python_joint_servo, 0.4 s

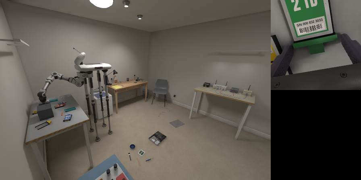R joints 36 115 -124 103 -73 61 149, 733 15 23, -1 -14 -99, -100 5 0, 92. Torso joints 679. Base. Camera 629 1843 784, -62 -71 -33, -75 66 2
arm.servo_j([0.622, 2.011, -2.160, 1.802, -1.280, 1.068, 2.592])
arm.gripper.move(0.092)
torso.move(0.679)
base.move(0.000, 0.000, 0.000)

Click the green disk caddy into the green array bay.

arm.servo_j([0.557, 1.975, -2.153, 1.776, -1.352, 1.180, 2.673])
